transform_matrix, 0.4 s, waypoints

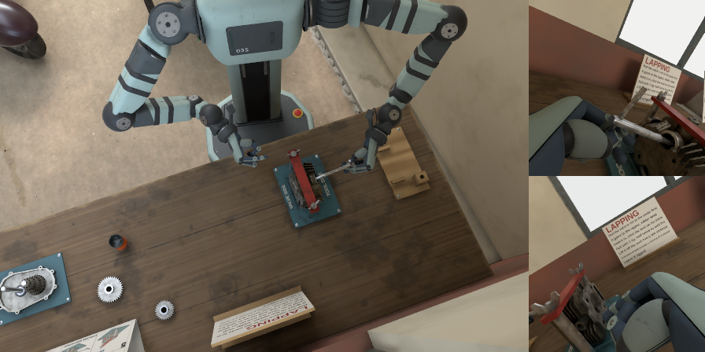R 378 -15 101, 28 94 -17, 96 -29 -1, 0, tips 17 37 67, 15 40 104, 5 37 62, -8 34 55. L 445 207 105, 18 -94 -30, -98 -19 0, 0, tips 13 -52 97, 18 -36 103, 4 -24 95, -9 -37 46. Base. Camera 834 -45 1335, -31 2 -95, 13 99 -2
right matrix: 0.062 0.958 0.280 0.378 0.159 -0.287 0.945 -0.015 0.985 -0.014 -0.170 0.101; gripper: 0.000; thumb: 0.017 0.037 0.067; index: 0.015 0.040 0.104; middle: 0.005 0.037 0.062; ring: -0.008 0.034 0.055
left matrix: 0.056 -0.982 0.181 0.445 -0.292 -0.189 -0.938 0.207 0.955 0.000 -0.297 0.105; gripper: 0.000; thumb: 0.013 -0.052 0.097; index: 0.018 -0.036 0.103; middle: 0.004 -0.024 0.095; ring: -0.009 -0.037 0.046
base: 0.000 0.000 0.000

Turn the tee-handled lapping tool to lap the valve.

right matrix: 0.060 0.959 0.277 0.378 0.170 -0.284 0.944 -0.014 0.984 -0.010 -0.180 0.101; thumb: 0.018 0.037 0.068
left matrix: 0.064 -0.978 0.197 0.446 -0.284 -0.207 -0.936 0.212 0.957 0.004 -0.291 0.111; thumb: 0.020 -0.072 0.081; index: 0.014 -0.021 0.094; middle: 0.003 -0.023 0.093; ring: -0.009 -0.036 0.047
base: 0.000 0.000 -0.001
